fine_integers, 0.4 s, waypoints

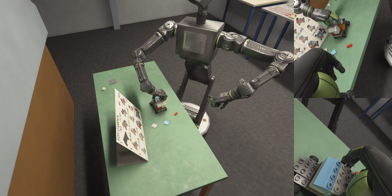R 417 -94 832, 0 1 -100, -85 52 0, 57, tips 15 8 124, 24 80 125, 6 80 125, -10 43 56, -22 41 51. L 370 302 940, -1 -1 -100, -12 99 -1, 25, tips 16 -19 124, 15 -74 125, 6 -44 74, -10 -40 66, -22 -39 59. Base. Camera 1228 384 1773, -58 -42 -69, -55 84 -5
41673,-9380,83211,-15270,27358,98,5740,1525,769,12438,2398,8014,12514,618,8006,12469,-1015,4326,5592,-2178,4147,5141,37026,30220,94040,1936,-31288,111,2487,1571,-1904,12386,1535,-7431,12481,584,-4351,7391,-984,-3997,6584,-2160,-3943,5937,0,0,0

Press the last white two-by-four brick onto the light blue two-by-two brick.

41587,-9355,83504,-15262,27349,106,4248,1790,4413,11740,2244,6227,12234,623,6221,12021,-1029,4357,5565,-2103,4058,5224,36940,30251,94091,1943,-31308,101,2458,1562,-1892,12386,1528,-7347,12481,572,-4385,7355,-987,-3989,6584,-2143,-3945,5943,2,-2,1
